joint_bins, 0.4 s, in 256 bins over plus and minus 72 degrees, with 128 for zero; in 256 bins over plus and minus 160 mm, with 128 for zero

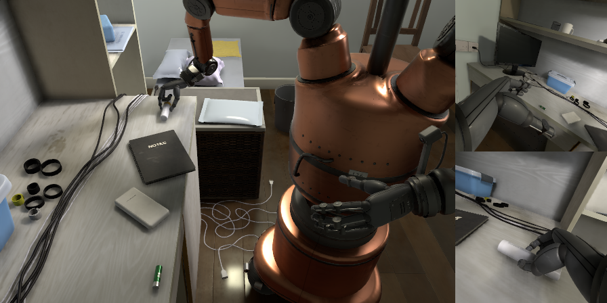R joints 82 66 -27 88 -63 -80 59, 120 -632 21, 61 14 -78, 51 -82 25, 11, tips 13 22 104, 14 55 105, 5 37 58, -8 34 52. L joints 3 44 -14 117 103 60 -92, 483 49 270, -10 -92 -37, -99 13 -3, 81, tips 13 10 103, 18 -89 104, 3 -89 105, -11 -90 102. Torso joints 190. Camera 909 109 680, -66 -40 -63, -53 85 1

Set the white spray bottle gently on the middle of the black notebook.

128 126 128 130 128 128 128 0 128 128 128 128 128 128 128 128 125 128 128 127 128 128 128 128 128 128 128 255 128 128 128 128 128 128 128 128 128 128 128 128 128
